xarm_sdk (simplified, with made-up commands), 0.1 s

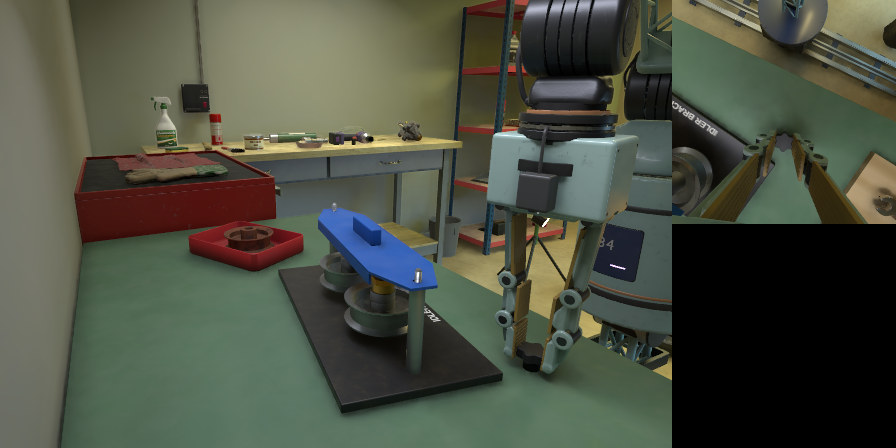R 700 261 36, 0 0 -100, -29 96 0, 31. Camera 1119 573 314, -43 -86 -28, -89 45 0
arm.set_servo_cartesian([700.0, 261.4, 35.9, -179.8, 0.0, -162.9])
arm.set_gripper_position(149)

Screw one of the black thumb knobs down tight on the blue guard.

arm.set_servo_cartesian([700.1, 261.4, 37.8, -179.8, 0.0, -162.9])
arm.set_gripper_position(0)
